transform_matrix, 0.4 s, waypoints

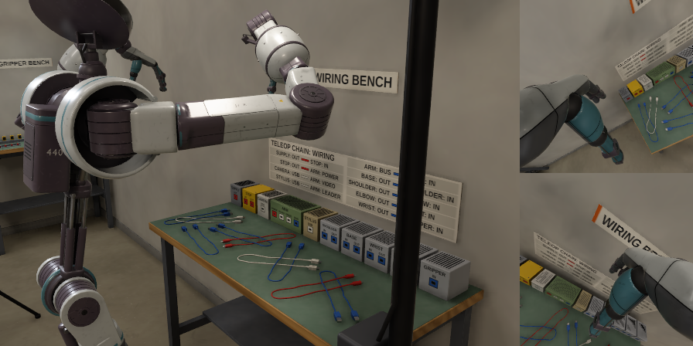R 715 14 559, 0 0 -100, 100 0 0, 85, tips 21 -14 152, 22 129 153, 9 55 95. L 424 534 562, 0 0 -100, -100 0 0, 119, tips 21 14 152, 30 -130 154, 6 -130 154. Base. Camera -370 -1276 739, 58 77 -27, 80 -60 -2
right matrix: -0.001 1.000 0.001 0.715 1.000 0.001 -0.003 0.014 -0.003 0.001 -1.000 0.559; gripper: 0.085; thumb: 0.021 -0.014 0.152; index: 0.022 0.129 0.153; middle: 0.009 0.055 0.095
left matrix: -0.001 -1.000 0.004 0.424 -1.000 0.001 0.000 0.534 0.000 -0.004 -1.000 0.562; gripper: 0.119; thumb: 0.021 0.014 0.152; index: 0.030 -0.130 0.154; middle: 0.006 -0.130 0.154
base: 0.000 0.000 0.000

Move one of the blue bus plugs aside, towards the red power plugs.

right matrix: -0.051 0.999 0.007 0.715 0.998 0.051 -0.019 0.012 -0.019 0.006 -1.000 0.549; gripper: 0.074; thumb: 0.021 -0.007 0.153; index: 0.022 0.115 0.154; middle: 0.009 0.054 0.093
left matrix: 0.000 -1.000 0.000 0.423 -1.000 0.000 0.001 0.534 -0.001 0.000 -1.000 0.562
base: 0.000 -0.001 -0.001
